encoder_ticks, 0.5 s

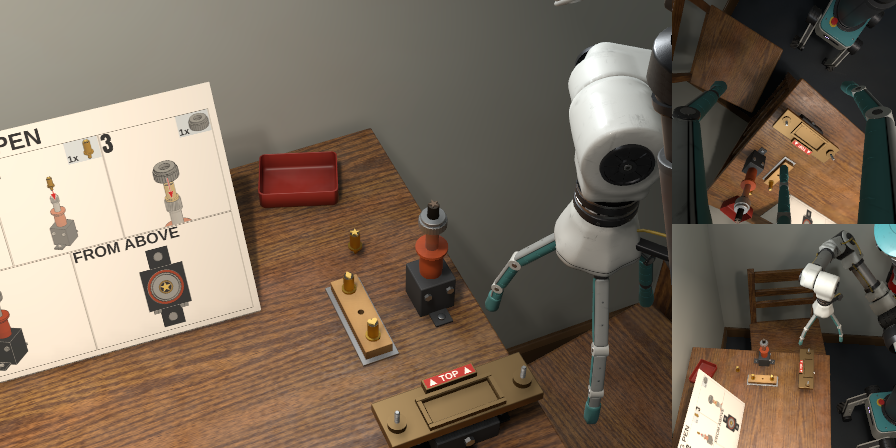R joints 159 43 -100 102 -53 105 150, 484 -139 163, 0 1 -100, 0 100 1, 175, tips 0 -96 200, 83 48 200, -83 48 200. Torso joints 92. Base. Camera -16 417 1134, 59 -32 -74, -51 -86 -4
3860,2542,910,3204,1448,3241,3757,175,0,-96,200,83,48,200,-83,48,200,92,0,0,2048

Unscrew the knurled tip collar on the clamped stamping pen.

3861,2545,911,3206,1449,3242,3757,175,0,-96,200,83,48,200,-83,48,200,91,68,64,2048
